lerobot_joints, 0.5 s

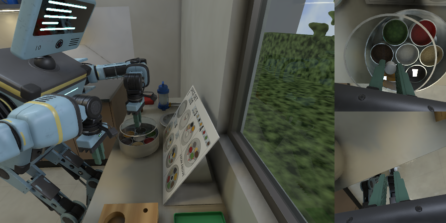R joints 136 45 -102 129 -82 82 -98, 391 -169 99, 0 0 -100, 0 -100 0, 15. L joints 124 28 -89 110 94 -92 81, 450 84 101, -1 1 -100, -1 -100 0, 21. Torso joints 363. Base. Camera 718 -586 522, -16 88 -46, 99 17 -2
{"right_j1.pos": 136.0, "right_j2.pos": 45.2, "right_j3.pos": -102.2, "right_j4.pos": 128.9, "right_j5.pos": -81.7, "right_j6.pos": 82.4, "right_j7.pos": -98.1, "right_grip.pos": 14, "left_j1.pos": 124.0, "left_j2.pos": 28.2, "left_j3.pos": -89.3, "left_j4.pos": 110.1, "left_j5.pos": 94.4, "left_j6.pos": -91.5, "left_j7.pos": 81.2, "left_grip.pos": 19, "t1.pos": 363.3, "forward.pos": 0.0, "left.pos": 0.0, "turn_left.pos": 0.0}

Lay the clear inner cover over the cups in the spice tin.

{"right_j1.pos": 136.6, "right_j2.pos": 45.2, "right_j3.pos": -102.9, "right_j4.pos": 128.9, "right_j5.pos": -81.5, "right_j6.pos": 81.8, "right_j7.pos": -98.3, "right_grip.pos": 14, "left_j1.pos": 123.5, "left_j2.pos": 21.6, "left_j3.pos": -89.5, "left_j4.pos": 104.3, "left_j5.pos": 93.5, "left_j6.pos": -90.8, "left_j7.pos": 81.9, "left_grip.pos": 14, "t1.pos": 364.0, "forward.pos": -0.1, "left.pos": -0.2, "turn_left.pos": 0.0}
